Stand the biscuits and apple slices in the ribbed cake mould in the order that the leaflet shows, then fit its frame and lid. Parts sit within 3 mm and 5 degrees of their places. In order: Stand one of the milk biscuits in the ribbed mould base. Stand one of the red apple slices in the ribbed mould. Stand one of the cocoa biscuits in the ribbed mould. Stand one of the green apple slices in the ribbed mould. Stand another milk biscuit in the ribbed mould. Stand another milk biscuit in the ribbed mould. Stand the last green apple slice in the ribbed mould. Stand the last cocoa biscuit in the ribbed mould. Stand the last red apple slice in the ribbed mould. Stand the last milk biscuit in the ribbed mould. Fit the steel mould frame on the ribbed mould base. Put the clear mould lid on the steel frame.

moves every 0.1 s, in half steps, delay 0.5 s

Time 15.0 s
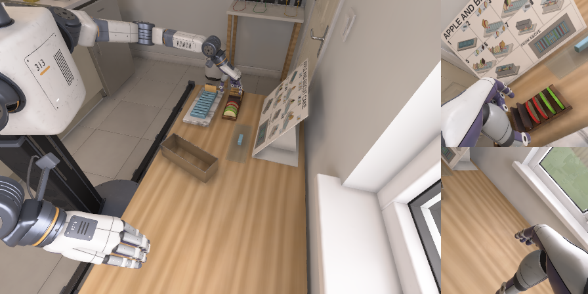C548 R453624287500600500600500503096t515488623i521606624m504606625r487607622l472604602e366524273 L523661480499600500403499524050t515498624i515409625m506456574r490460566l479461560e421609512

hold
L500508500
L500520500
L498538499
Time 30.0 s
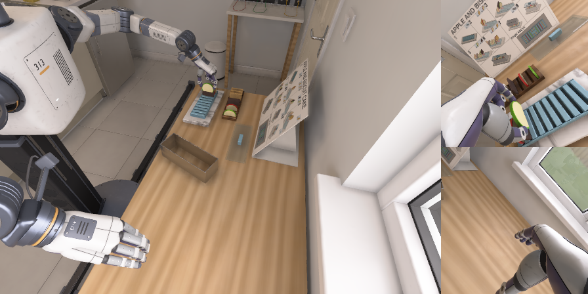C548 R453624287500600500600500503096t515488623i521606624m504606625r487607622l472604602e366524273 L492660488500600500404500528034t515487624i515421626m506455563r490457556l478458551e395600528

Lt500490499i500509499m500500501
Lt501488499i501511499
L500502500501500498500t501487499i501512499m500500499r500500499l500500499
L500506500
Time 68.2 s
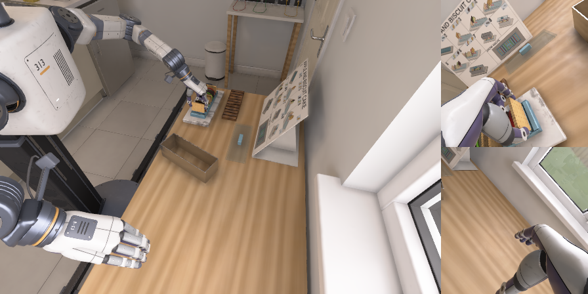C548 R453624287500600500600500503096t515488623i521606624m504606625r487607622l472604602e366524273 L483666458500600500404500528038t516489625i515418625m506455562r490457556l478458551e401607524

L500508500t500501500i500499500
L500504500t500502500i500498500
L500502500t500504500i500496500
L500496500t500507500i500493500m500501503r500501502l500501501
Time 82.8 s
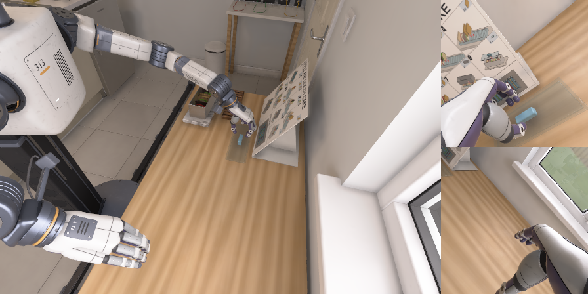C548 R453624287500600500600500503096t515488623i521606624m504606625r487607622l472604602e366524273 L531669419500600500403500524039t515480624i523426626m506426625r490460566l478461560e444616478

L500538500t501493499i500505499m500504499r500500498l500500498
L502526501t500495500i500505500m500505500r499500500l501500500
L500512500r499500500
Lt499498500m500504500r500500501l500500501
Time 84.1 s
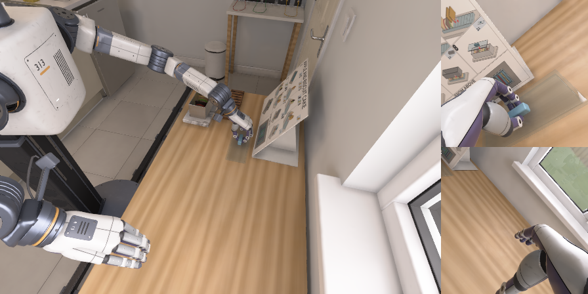C548 R453624287500600500600500503096t515488623i521606624m504606625r487607622l472604602e366524273 L531679419500600500403500524011t515466624i524440625m506439624r490460564l479461558e443620476

L500406500t502485495r500499497l500500498e508462518
L499410504e509462516
L495422507500500500500r500499498l500499498e506466517
L486446520
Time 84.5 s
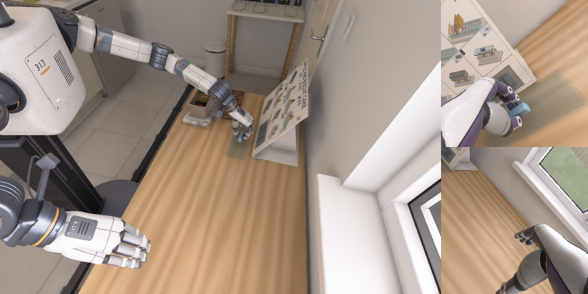C548 R453624287500600500600500503096t515488623i521606624m504606625r487607622l472604602e366524274 L531673419500600500403500523011t515466624i524440625m506439625r490460561l479460555e444618478

L475466538
L463484559500502500500r500499499l500499499
L453494572
L448500581
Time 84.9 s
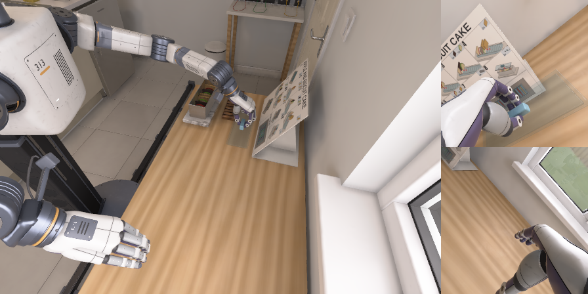C548 R453624287500600500600500503096t515488623i521606624m504606625r487607622l472604602e366524273 L531655419500600500403500524011t515466624i524440625m506440625r490459558l479460553e446611481

L445500582500502500500r499498499
L445498582
L445500584499502502500e432484572
L446500584e431478568
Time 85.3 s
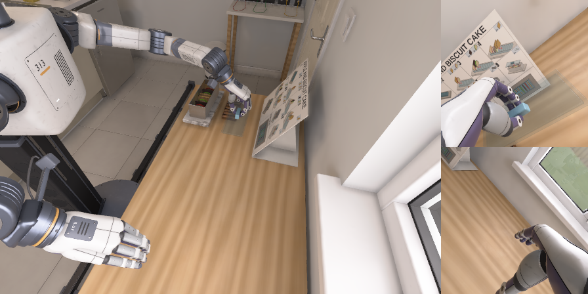C548 R453624287500600500600500503096t515488623i521606624m504606625r487607622l472604602e366524274 L525648428501600500403501524011t515466624i524440625m506440625r490459556l478458551e442608490

L445500584500502500500
L445500582
L447498583500502500500
L447498583499502502500
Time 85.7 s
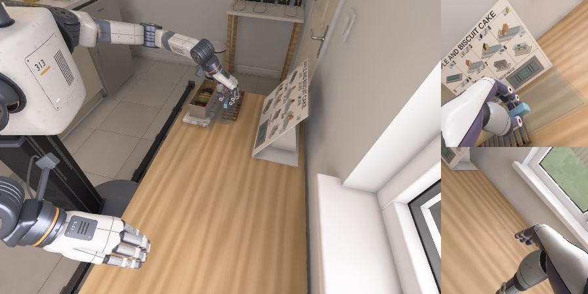C548 R453624287500600500600500503096t515488623i521606624m504606625r487607622l472604602e366524274 L513648445501600500403501525011t515466624i524440625m506440625r490457556l478458551e430608506

L449500579
L454502570500502500500
L464506555
L477512532
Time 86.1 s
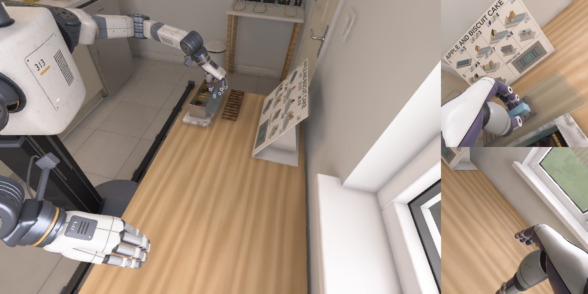C548 R453624287500600500600500503096t515488623i521606624m504606625r487607622l472604602e366524274 L502649463501600500403501526011t515466624i524440625m506440625r490457556l478458551e414604519

L491516514
L498512506
hold
L500500500
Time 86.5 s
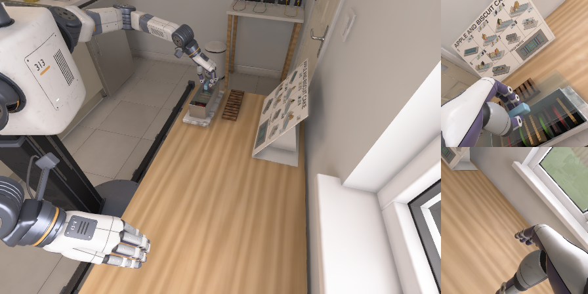C548 R453624287500600500600500503096t515488623i521606624m504606625r487607622l472604602e366524274 L492649478502600500404502528011t515466624i524440625m506440625r490457556l478458551e399597528

hold
hold
L501506498503498503500
L501512496505496504500
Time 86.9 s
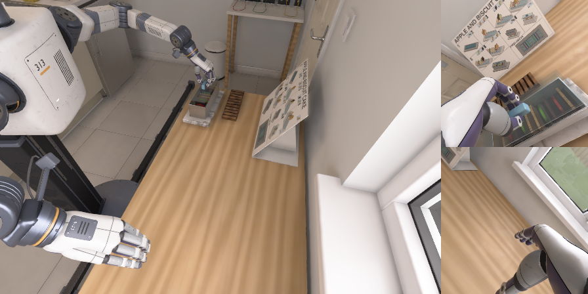C548 R453624287500600500600500503096t515488623i521606624m504606625r487607622l472604602e366524274 L490652481501600500404501528011t515466624i524440625m506440625r490457556l478458551e394596530

L501516496503498503500
L498518499
L498520499
L500518500
L500514500
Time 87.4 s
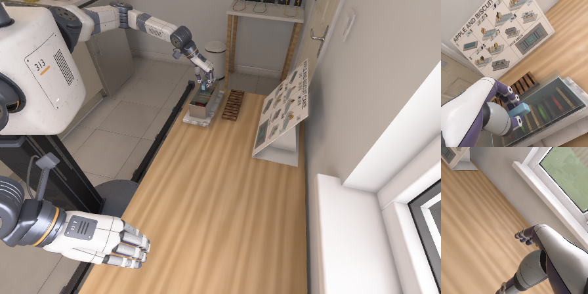C548 R453624287500600500600500503096t515488623i521606624m504606625r487607622l472604602e366524274 L490653481500600501404500527011t515466624i524440625m506440625r490457556l478458551e395596529

L500512500
hold
hold
hold
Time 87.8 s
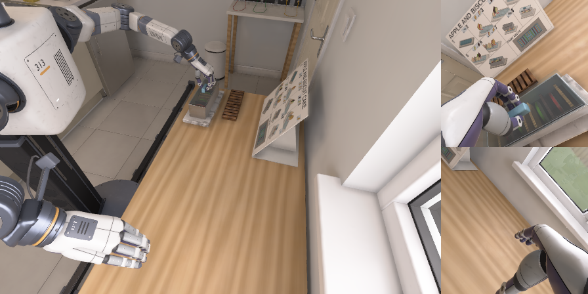C548 R453624287500600500600500503096t515488623i521606624m504606625r487607622l472604602e366524274 L490656481499600502404499526011t515466624i524440625m506440625r490457556l478458551e396598529

L500504500t502488496i499506498m500505498
Lt501496499i499502499m500502499
Lt500501500i500499500m500499500
Lt500503500i500497500m500497500
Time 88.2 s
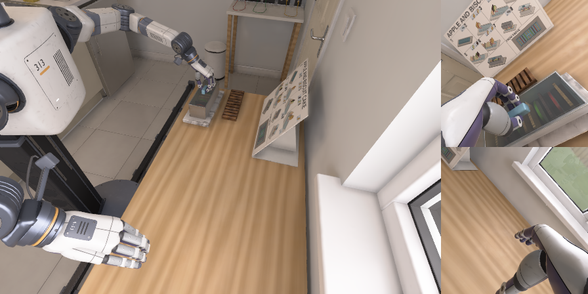C548 R453624287500600500600500503096t515488623i521606624m504606625r487607622l472604602e366524274 L490658481499600502404499526011t515466624i524440625m506440624r490457556l478458551e396598529

Lt500505500i500495500m500495500
Lt500507500i500492500m500492500r500502504l501502503
Lt500505500i500495500m500495501l500501503
Lr500502507l501502505
L500496500r500500504l500501503
L500486500r500500503l500500502
L502472501t500506500i500494500m500494500r500500502l500500502
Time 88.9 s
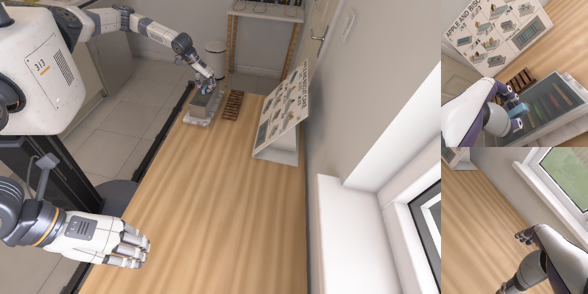C548 R453624287500600500600500503096t515488623i521606624m504606625r487607622l472604602e366524274 L490659481499600502404499526019t515470624i524436625m506436624r490457556l478458551e396599529

L507448505t500518500i500482500m500482500r500500502
L515430510t500522500i500478500m500478500r500500502
L536430524r500500502l501500502
L558438539e536490490
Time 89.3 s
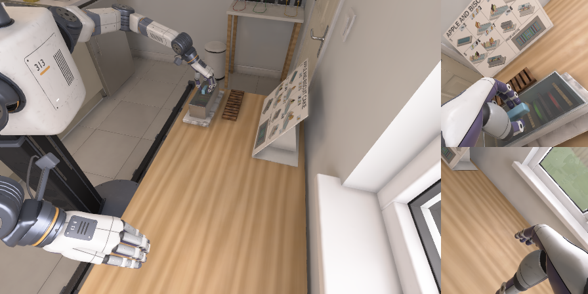C548 R453624287500600500600500503096t515488623i521606624m504606625r487607622l472604602e366524274 L489658481499600502404499526027t515474624i524432625m506432625r490459562l478460556e396598529

L570448546e546492486
L570456546r500501501l500501501
L549472534
L530480522
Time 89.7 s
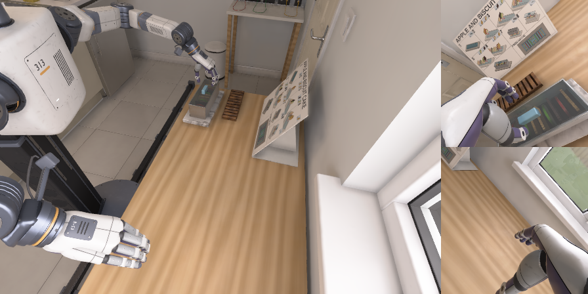C548 R453624287500600500600500503096t515488623i521606624m504606625r487607622l472604602e366524274 L492647483499600502404499526063t515492624i524414625m506414626r490459564l478460558e396596529

L514490509
hold
hold
hold
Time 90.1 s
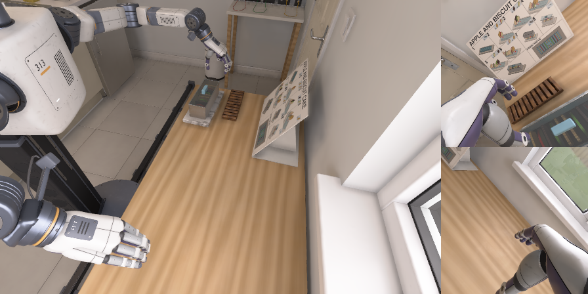C548 R453624287500600500600500503096t515488623i521606624m504606625r487607622l472604602e366524274 L505637492499600502404498527073t515497624i524410625m506409625r490460566l479461560e405595526

hold
hold
hold
hold
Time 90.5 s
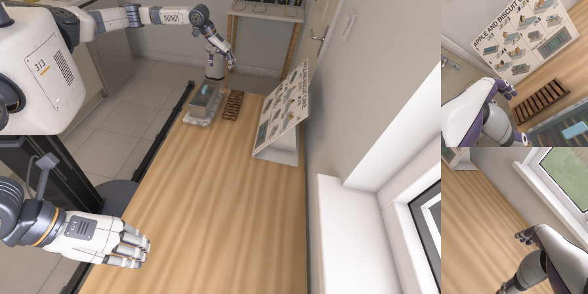C548 R453624287500600500600500503096t515488623i521606624m504606625r487607622l472604602e366524274 L508635494499600502404498526073t515497624i524410625m506409625r490460566l478461560e408595525

hold
hold
hold
hold
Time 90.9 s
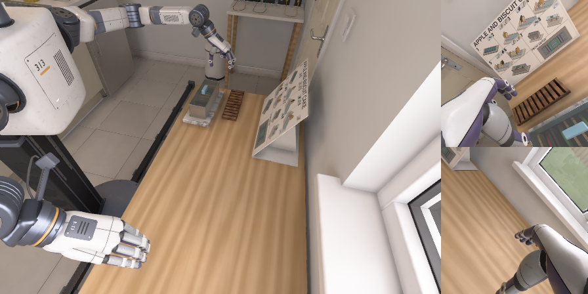C548 R453624287500600500600500503096t515488623i521606624m504606625r487607622l472604602e366524274 L508635494499600502404499526073t515497624i524410625m506409625r490460566l478461560e408595525

hold
hold
hold
hold
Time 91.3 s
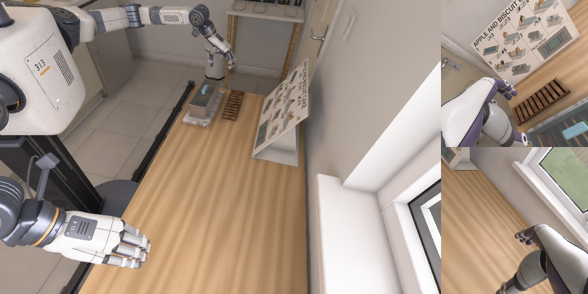C548 R453624287500600500600500503096t515488623i521606624m504606625r487607622l472604602e366524274 L508635494499600502404499526073t515497624i524410625m506409625r490460566l478461560e408595525

done
